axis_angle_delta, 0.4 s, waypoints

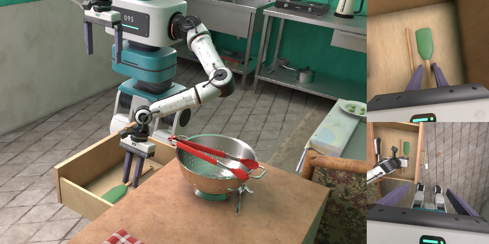R 367 64 1117, 0 0 -100, 0 -100 0, 128. L 476 284 711, 27 0 -96, -1 -100 0, 34. Camera 1371 1025 1597, -76 -45 -47, -54 84 7

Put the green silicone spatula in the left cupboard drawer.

right position: 0.0 -4.5 0.0
left position: 0.0 -0.3 4.9; rotation: -0.39 0.09 0.92 0.6; gripper: 0.0
